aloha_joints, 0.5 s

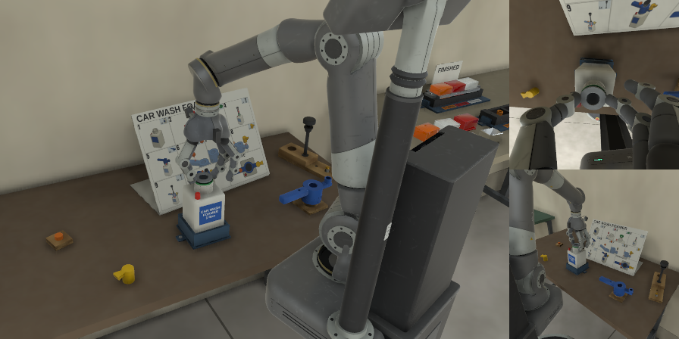R joints -16 5 -13 115 -16 70 87, 494 36 196, 0 3 -100, -26 -97 -3, 41, tips 0 -35 177, 30 60 178, 0 29 178, -30 60 178. Torso joints 629. Base. Camera -362 815 911, 56 -64 -52, -73 -69 6
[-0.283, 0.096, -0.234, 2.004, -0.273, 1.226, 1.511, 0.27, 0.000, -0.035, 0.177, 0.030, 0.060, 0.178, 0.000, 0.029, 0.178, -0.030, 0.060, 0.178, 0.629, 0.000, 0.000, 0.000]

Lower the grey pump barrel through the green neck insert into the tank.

[-0.283, 0.095, -0.234, 2.005, -0.273, 1.225, 1.511, 0.29, 0.000, -0.037, 0.177, 0.030, 0.062, 0.178, 0.000, 0.031, 0.178, -0.030, 0.062, 0.178, 0.629, 0.000, 0.000, 0.000]
